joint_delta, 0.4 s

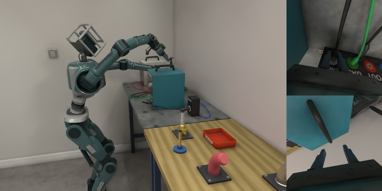R joints 135 17 -119 72 107 -57 64, 636 -76 1248, 69 14 -71, 10 95 29, 56. L joints 91 17 -100 52 82 -63 38, 696 146 935, 42 -1 -91, 3 100 0, 20. Torso joints 379. Base. Camera 94 -1645 1487, 21 93 -30, 97 -23 -3

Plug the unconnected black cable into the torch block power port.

R500501500501500500501500 L501503501507497502505513 B500500500
